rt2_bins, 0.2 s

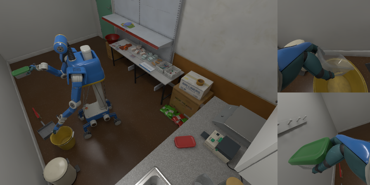R 558 -244 1075, 93 14 -34, 15 -99 -1, 75, tips 15 -3 125, 21 89 128, 3 85 126. L 537 186 436, 30 -30 -91, -70 -71 0, 72, tips 16 -3 124, 21 -90 126, 3 -89 125. Base. Camera 58 1500 2082, -33 -61 -72, -88 48 0

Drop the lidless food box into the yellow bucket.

0 128 128 128 128 128 128 97 128 128 128 127 127 128 129 129 128 128 128 128 128 128 128 49 128 132 128 128 124 127 128 124 128 128 128 128
